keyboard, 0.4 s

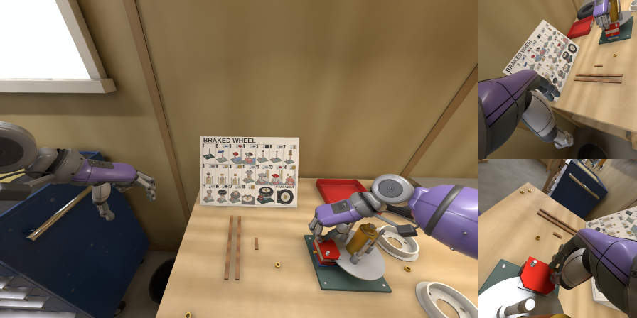R 255 458 277, 0 100 0, -98 0 18, 4, tips 14 38 124, 25 57 126, 6 56 124, -10 40 59. L -263 305 268, 0 100 0, -72 0 -69, 75, tips 15 -2 125, 24 -92 126, 7 -92 126, -10 -40 66. Base. Head 1 33. Camera 1373, 0 54 84, 100 0 0

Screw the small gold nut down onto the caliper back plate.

R> s1 e36 x4 ring 0 1 -1 L> x1
